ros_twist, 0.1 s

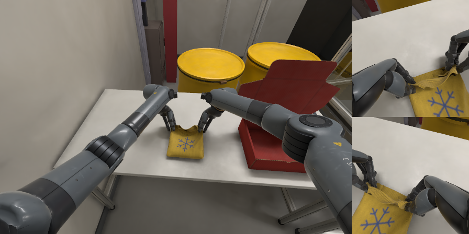R 652 -50 58, -56 38 -74, 80 2 -60, 1, tips 15 34 125, 24 50 125, 6 53 125, -13 52 121. L 647 82 53, -55 -41 -73, -79 -2 61, 0, tips 15 -36 124, 24 -51 125, 6 -53 125, -13 -51 121. Base. Head 7 46. Camera 130 10 668, 69 8 -72, 12 -99 0

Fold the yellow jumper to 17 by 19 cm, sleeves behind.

right_twist: {linear: {x: 0.000, y: 0.000, z: 0.000}, angular: {x: 0.00, y: 0.00, z: 0.00}}
right_gripper: {position: 0.006}
right_thumb: {thumb_x: 0.000, thumb_y: 0.000, thumb_z: 0.000}
right_index: {index_x: 0.001, index_y: 0.010, index_z: -0.005}
right_middle: {middle_x: 0.000, middle_y: 0.000, middle_z: 0.000}
right_ring: {ring_x: 0.000, ring_y: 0.000, ring_z: 0.000}
left_twist: {linear: {x: 0.000, y: 0.000, z: 0.000}, angular: {x: 0.00, y: 0.00, z: 0.00}}
left_gripper: {position: 0.004}
left_thumb: {thumb_x: 0.000, thumb_y: 0.000, thumb_z: 0.000}
left_index: {index_x: 0.001, index_y: -0.023, index_z: -0.003}
left_middle: {middle_x: 0.000, middle_y: 0.000, middle_z: 0.000}
left_ring: {ring_x: 0.000, ring_y: 0.000, ring_z: 0.000}
cmd_vel: {linear: {x: 0.000, y: 0.000}, angular: {z: 0.00}}
head: {pan: 0.00, tilt: 0.00}
